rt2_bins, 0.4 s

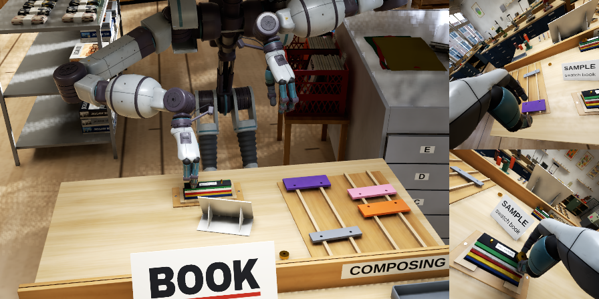R 697 -239 78, 0 0 -100, 100 -5 0, 9, tips 21 37 154, 25 78 154, 9 55 87. L 601 62 269, 0 0 -100, -94 -34 0, 38, tips 21 -29 153, 30 -87 155, 6 -87 155. Base. Camera 2137 -360 1022, -85 13 -50, 16 99 -2

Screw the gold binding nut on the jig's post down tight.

0 128 128 128 128 128 128 222 120 113 131 131 143 131 128 128 128 128 128 128 128 128 128 172 128 128 128 128 128 128 128 128 128 128 128 128
